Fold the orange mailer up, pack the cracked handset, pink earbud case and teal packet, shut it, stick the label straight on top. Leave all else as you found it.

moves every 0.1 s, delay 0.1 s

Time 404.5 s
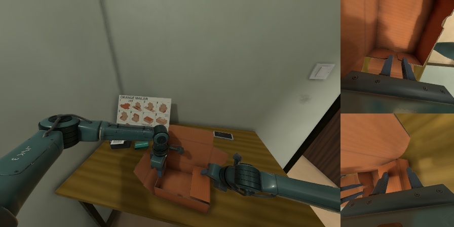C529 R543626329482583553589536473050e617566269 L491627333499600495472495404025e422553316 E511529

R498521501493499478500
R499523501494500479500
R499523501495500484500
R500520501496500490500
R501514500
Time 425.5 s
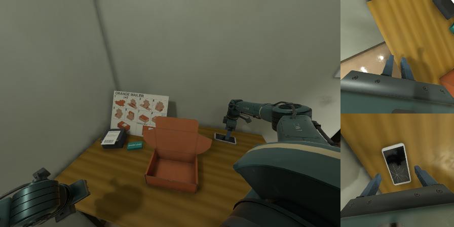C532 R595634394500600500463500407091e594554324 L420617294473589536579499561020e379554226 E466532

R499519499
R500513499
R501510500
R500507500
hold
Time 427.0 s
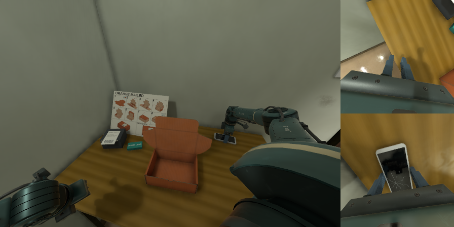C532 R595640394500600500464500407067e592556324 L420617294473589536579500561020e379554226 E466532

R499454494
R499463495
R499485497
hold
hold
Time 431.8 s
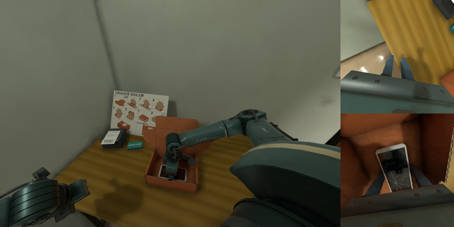C532 R504641331500600500482500402080e576563332 L420616294473589536579500561020e379554226 E466532

hold
hold
R500486500
R500461501e507482501
R501441501e509474501
R503437499
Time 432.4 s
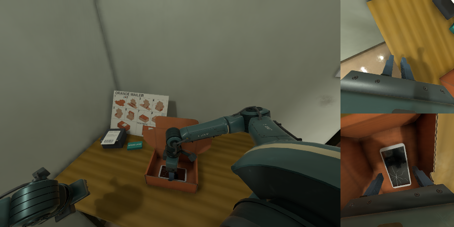C532 R504627331500600500482500402080e578557333 L420617294473589536579500561020e379554226 E466532

R507437498500500501500
R514438498500500502500
R519438497501500503500
R521439496501501503500
R522441495500501503500
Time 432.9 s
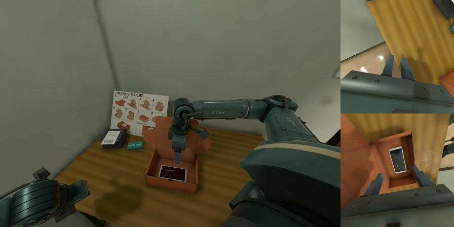C532 R512595330495600502482501402080e589546328 L420617294473589536579499561020e379554226 E466532

R522441495500501503500
R524443500500501504500
R527446508501501506500
R529459523501501508500
R527479541502502510500
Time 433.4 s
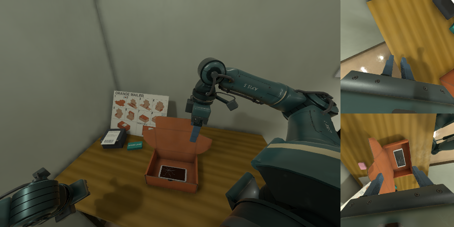C532 R525567333485599503480500402080e602541318 L420617294473589536579499561020e379554226 E466532

R520495556502502511500
R512502563502502510500
R504510563502502508500
R498523559502501507500
R494536552502501505500
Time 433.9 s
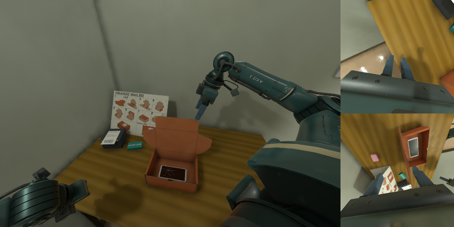C532 R531569362469595507478499403080e603543316 L420617294473589536579499561020e379554226 E466532

R492547545502501504500e489504512
R490553540502501503500e488505513
R490554536501501503500e486508514
R490555536501501503500e482510516
R490555537501501503500
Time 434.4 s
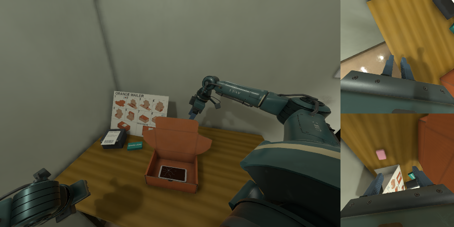C532 R526594383463593508476499403080e596546322 L420617294473589536579500561020e379554226 E466532

R490555537502501503500
R489556536
R491557531501500502500
R492560525501500502500
R496549515
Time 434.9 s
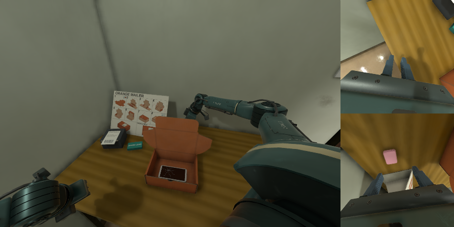C532 R522623400459591510476499403080e581557331 L420617294473589536579500561020e379554226 E466532

R497527506
hold
hold
hold
hold
R500508502500506500490
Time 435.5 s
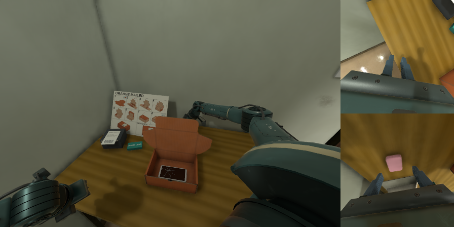C532 R521629402459591510475500403080e578560332 L420617294473589536579500561020e379554226 E466532

R499516505500510500500
R499523503500508500500
R499524501
R500521500
R500514500
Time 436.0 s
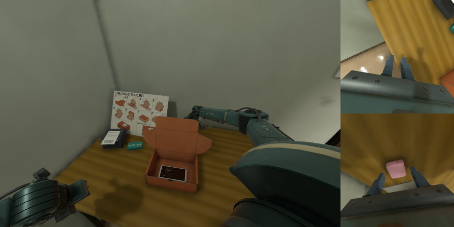C532 R521639403460591514466500406070e575564332 L420617294473589536579500561020e379554226 E466532

R500507500
hold
hold
R500501500499500500471
R500499500
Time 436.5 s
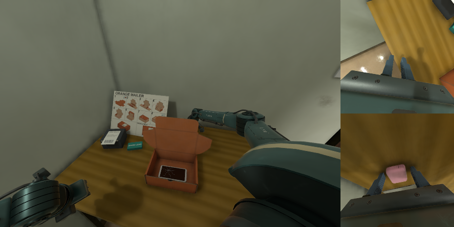C532 R521640404460590515466501406069e574565333 L420617294473589536579499561020e379554226 E466532

hold
R500499499
hold
hold
R500497500
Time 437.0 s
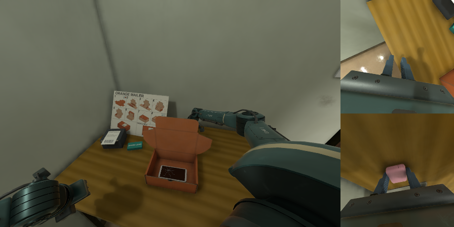C532 R521640403460591514466500406046e574565332 L420617294473589536579500561020e379554226 E466532

R500490500
R502470497
R504453495
R504463495
R502485498500499500500
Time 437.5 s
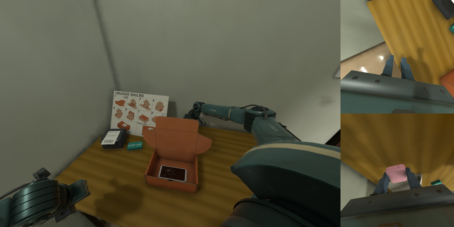C532 R522626402460591515466500406046e581558331 L420617294473589536579499561020e379554226 E466532

hold
hold
R509481486
R520461472500499500500
R527450466
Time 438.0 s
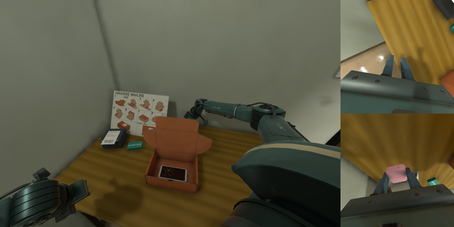C532 R526618396460591514467500406046e589554327 L420617294473589536579500561020e379554226 E466532

R527451465
R526452465499498500500
R526451465
R526452464499498500500
R526454461500498500500
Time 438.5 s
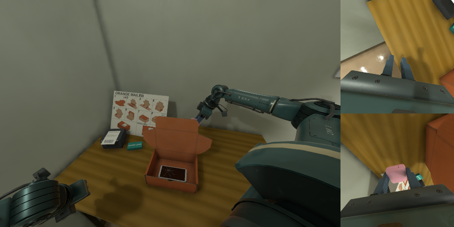C532 R540593379460591513469500405046e607545311 L420617294473589536579499561020e379554226 E466532

R524462454500498500500
R521473447499497500500e526494456
R514485440499496500500e523498453
R505495437499496500500e519498453
R490502438499495500500e513499463
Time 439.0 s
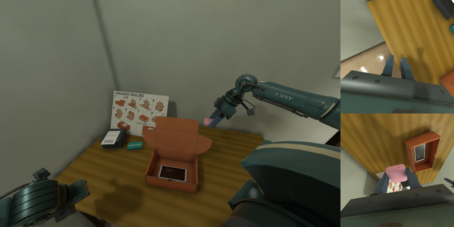C532 R548581351460591512474501403046e620541288 L420617294473589536579500561020e379554226 E466532

R476508444499495500500
R464522460499496500500
R459536474499497501500
R457544485499497501500
R458547490
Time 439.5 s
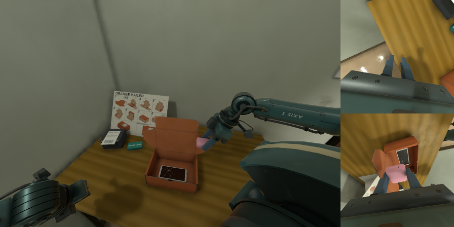C532 R531595332459591508480500402046e619541290 L420617294473589536579500561020e379554226 E466532

R460549493500498500500
R463551494
R473553496
R484551497501499501500
R493546499
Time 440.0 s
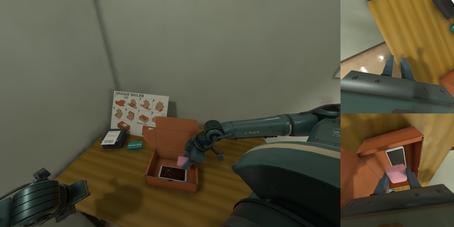C532 R515621329458591507483500401046e607547311 L420617294473589536579500561020e379554226 E466532

R498539500
R500530500
R501522500
R501514500
R500510500
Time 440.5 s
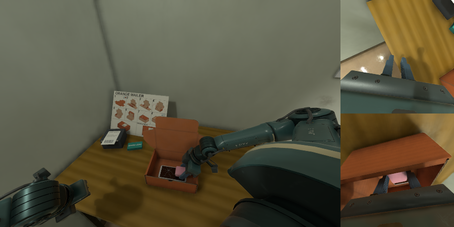C532 R514636329458590507483500401046e603552315 L420617294473589536579500561020e379554226 E466532

R500505500
hold
hold
hold
R500500500500500500514 L485497503496511500500
L471494505492523500500
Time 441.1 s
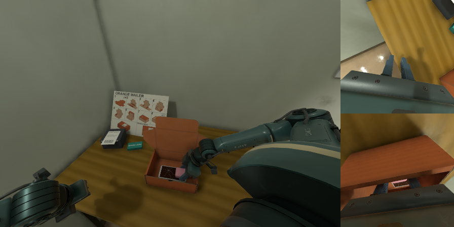C532 R514637329458590507483500401050e603552315 L418617294474590536582501557020e378553224 E466532

L462491506490528500500
R500496500 L464492506489529500500
R500478501 L463492506489529501500
R500458501 L463492506490529501500
R498448501 L463491505490529501500
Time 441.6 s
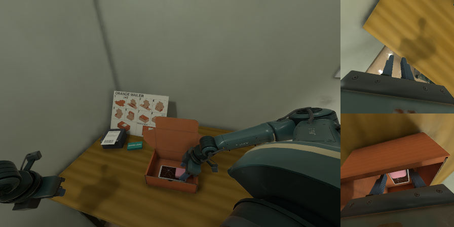C532 R514629329458590507483500401060e605549313 L399613297490596527599508509020e375546214 E466532

R494448502 L462492505490530500500
R480457505 L462492505489530500500
R465467506 L466493504490527501500
R457470501e467506534 L478495503494518501500
R460472495e467502531 Le500495504
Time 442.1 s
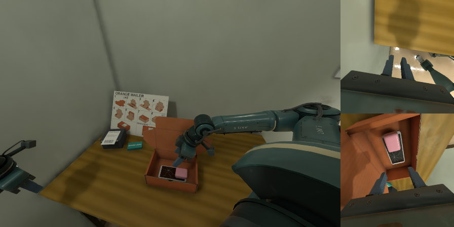C532 R502607330458591507483500401060e600549319 L382609300499599513593506463020e376544218 E466532

R474481495e477499520
hold
hold
hold
hold
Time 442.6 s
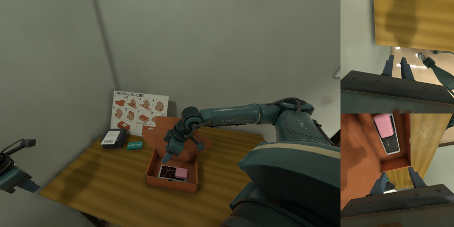C532 R496602329458591507483500401060e594548324 L382609300499599513592506462020e376543218 E466532

hold
L500500500 B500500497
B501500489
B502501476
B502501463
B503502452
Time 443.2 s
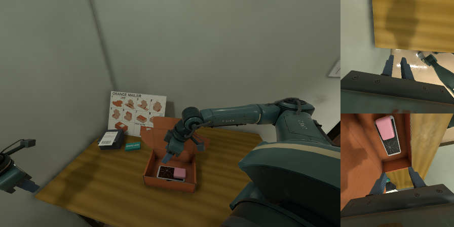C532 R496602329458590507483500401060e595548323 L382609300499599513592506462020e376543220 E466532

B504502441
B504502434
B504502427
B505503423
B505503419
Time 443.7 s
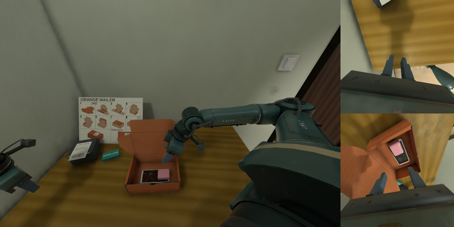C532 R496602329458590507483500401060e597548322 L382609300499599513592506462020e375543222 E466532

B505503421
B505503422
B505503426
B504502433
B504502441
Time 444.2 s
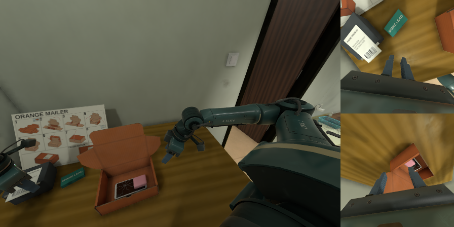C532 R496602329458590507483500401060e596548322 L382609300499599513592506462020e376543221 E466532

B503501450
B502501462
B501501474
B501501487
hold
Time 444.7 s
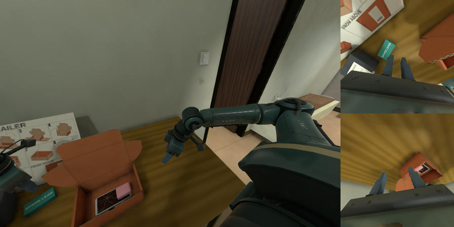C532 R496602329458590507483500401060e594548324 L382609300498599513592506462020e376543218 E466532

hold
hold
hold
hold
E504500
E523500
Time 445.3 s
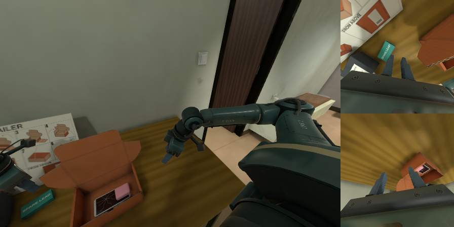C532 R496602329458590507483500401060e594548324 L382609300499599513592506462020e376543218 E466532

E554500
E588500
E611500
E616500
E601500
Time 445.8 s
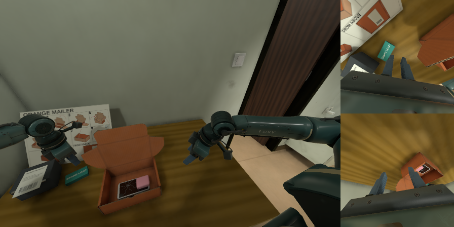C532 R532602325463590522450500414060e622548286 L415609337503599513573506432020e381543263 E487532

E568500
hold
hold
hold
hold
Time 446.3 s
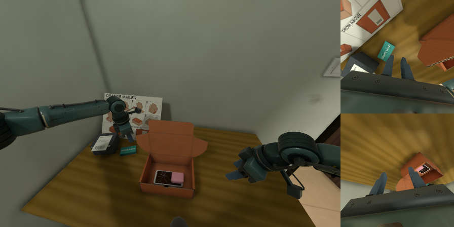C532 R560602312471590531426500432060e634548248 L451609358507599511550506413020e397543297 E504532

hold
hold
R488487515504491508481 L485518511496513503540
R476473530508481515500 L471538522493524506540
R471466539510476519500 L468553523492524506540
R471466537510476520500 L477552516495518505540
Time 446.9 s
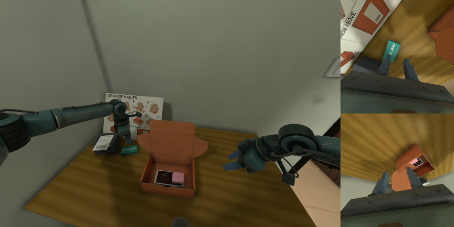C532 R552593321450581530443495418042e633548251 L443622364503600502527501404043e403549301 E504532

R472466535510477520500 L488534507498510503500
R472465535511477520500 L496514503
R472465534511477519500
R475467531510478518500
R484479519506486512500
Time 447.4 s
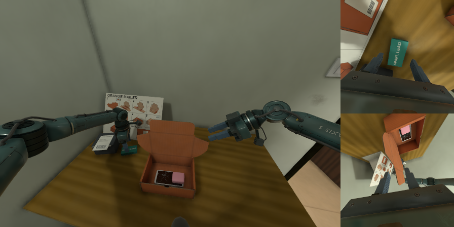C532 R538575339417554514482498402041e625554268 L440630366500600500518500402074e406554302 E504532

R494492507
hold
hold
hold
L500500500
hold
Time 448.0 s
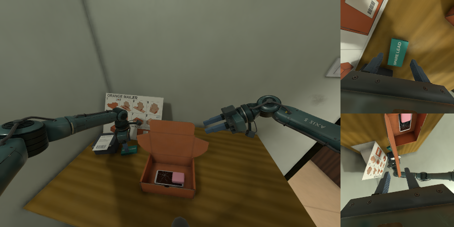C532 R537573341414550511487500401041e623555271 L440630366500600500518500402074e406554302 E504532

L500499500
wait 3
L500510501500499500500
L500519501500498500500e505506501
L500524500500498500500
L500523500
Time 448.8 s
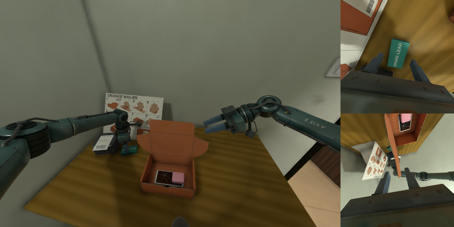C532 R537573341414550511487500401041e623555271 L440635367500600500520500402074e408556303 E504532

L500518500
L500510500
L500504500
hold
hold
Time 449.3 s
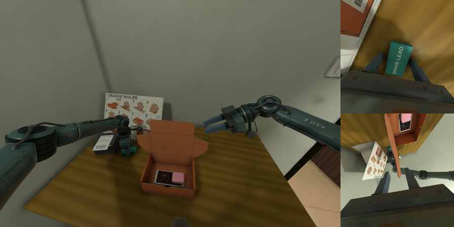C532 R537573341414550511487500401041e623555271 L440641367500600500520500402074e409559303 E504532

L500500500500499500472
hold
hold
hold
hold
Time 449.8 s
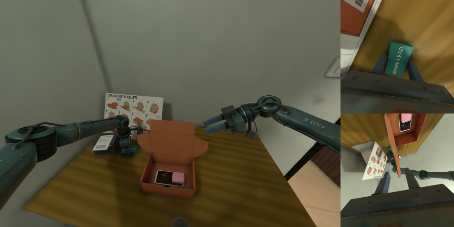C532 R537573341414550511487500401041e623555271 L440641367500600500521500402049e409559303 E504532

hold
L500497500
L500491499
L499472492500501500500
L499457485500502500500
L499465487e482479492
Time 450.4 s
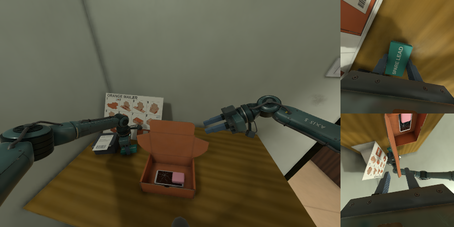C532 R537573341414550511487500401041e623555271 L440634364500600500520500402049e403554301 E504532

hold
hold
hold
L497496476500503500500
L496491453500506500500
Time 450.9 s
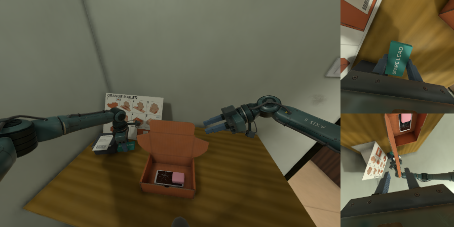C532 R537574341414550511487500401041e623555271 L439628362500600500519500402049e399551298 E504532

L500489441500507500500
L510489443500508500500e473491475
L524488449499509500500e486490487
L536488457499509500500
L547488466499509500500
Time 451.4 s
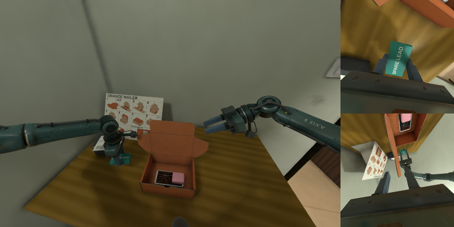C532 R537573341414550511487500401041e623556271 L445622334500600500505500400049e388546289 E504532

L554488476499508500500
R500500500 L558491486499507500500
L559493494500506500500e540498531
L560496500500506499500e548500531
L556501503500505499500e547503526
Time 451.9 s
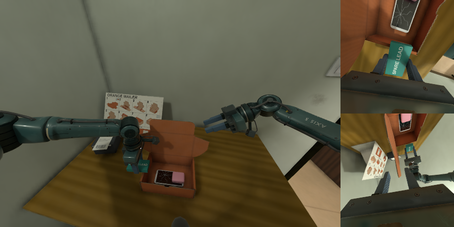C532 R536573341414550511487500401041e623555271 L473617325499600500492500400049e406545303 E504532

L543517503500504500500e540509519
L527531503500502500500
L512537501
L503533501
L499527500
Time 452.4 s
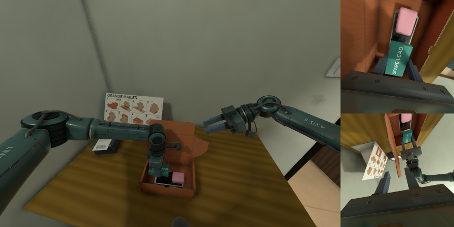C532 R536573341414550511487500401041e623555271 L489629326500600499488499401049e420553309 E504532

L499522500
L500515500
L500510500
L500505500
hold
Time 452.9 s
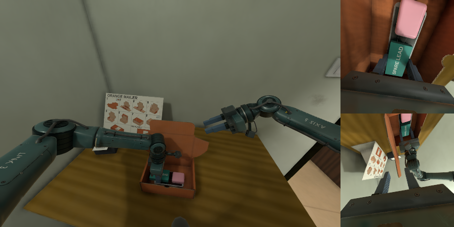C532 R536573341414550511487500401041e623555271 L489638326500600500487500401049e421558308 E504532

hold
R481510504 L500501500500500500514
R463520507
R456524507
R462522505 L500496500
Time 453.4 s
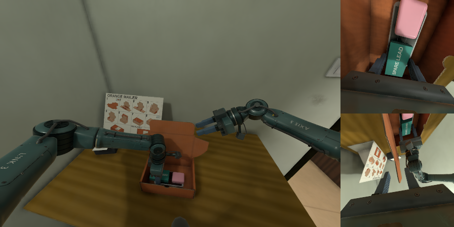C532 R525580343414550511487500401041e618559277 L490639326500600500487500401063e421558308 E504532

R468518503e484506516 L500474500
R473515503e486503514 L499450501
R485508502 L490441504500500498500
R495503501 L480446506499500495500e469472489
L464459511499500492500
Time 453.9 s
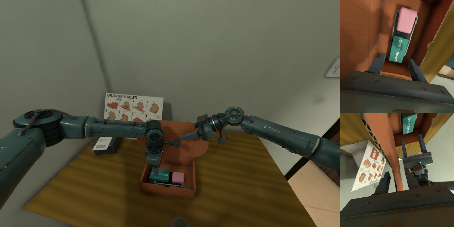C532 R514586344414550511487500401041e612561282 L485617327503600500487500401063e413547306 E504532

L453469516499500490500
L447477518498500489500
L447479518498500488500
L446482521498500486500
L446485524498500484500
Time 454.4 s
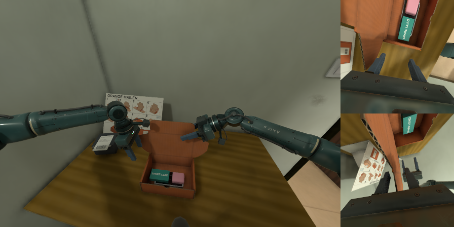C532 R514586344414550511487500401041e612561282 L459604337524597497487500401063e388545289 E504532

L451490529497500480500
R500500500 L456494535497500475500
L473496538497500471500e504512505
L493495539497500469500
L523494537497500470500
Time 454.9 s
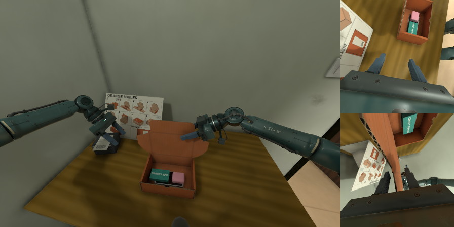C532 R514586344414550511487500401041e612560283 L442599354565576491487500401063e387550287 E504532

L545497531497500473500
L557506519498500479500
L555513507499500487500
L535510501499500493500
L513503500
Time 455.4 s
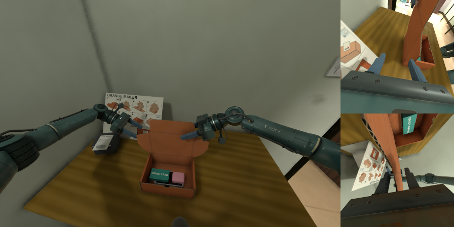C532 R514585344414550511487500401041e612560282 L465602363586550488486500401063e400562297 E504532

L501501500500499500500
hold
L500500500
R500500500500500500460 L500500499500500500492
L499500496e496496498
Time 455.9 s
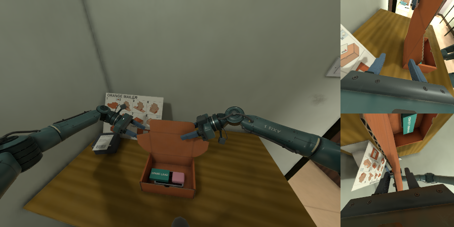C532 R514586344414550511487500401036e612560282 L466602363586550489487500401063e400562297 E504532

L499500492
L499500491
L500501490
L499501490
L500500489
